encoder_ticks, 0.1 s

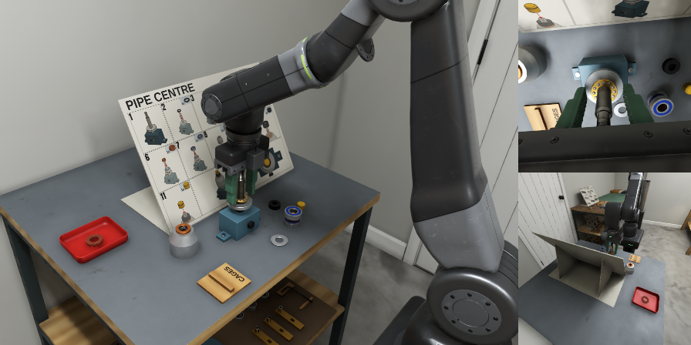R joints -9 31 90 0 58 9, 527 4 96, 0 0 -100, 0 -100 0, 46. Torso joints 419. Base. Camera 12 556 598, 56 -65 -51, -74 -67 5
1951,2405,3078,2048,2706,2145,46,419,0,0,2048

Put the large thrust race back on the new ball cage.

1950,2375,3055,2048,2759,2145,46,419,0,0,2048
